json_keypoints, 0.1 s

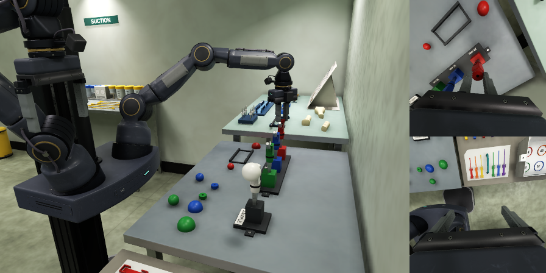R 271 -330 1159, 0 0 -100, 0 -100 0, 110. L 607 419 986, 0 0 -100, 68 74 0, 24. Base. Camera 769 -735 1294, -38 87 -31, 92 39 -4
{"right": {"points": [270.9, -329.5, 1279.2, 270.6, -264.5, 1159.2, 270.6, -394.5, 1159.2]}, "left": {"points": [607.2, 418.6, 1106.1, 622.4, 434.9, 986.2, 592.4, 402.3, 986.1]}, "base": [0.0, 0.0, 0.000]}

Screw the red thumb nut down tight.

{"right": {"points": [270.9, -329.4, 1279.2, 270.7, -264.4, 1159.2, 270.8, -394.4, 1159.2]}, "left": {"points": [606.5, 418.0, 1105.5, 615.8, 421.9, 985.5, 596.7, 415.9, 985.5]}}
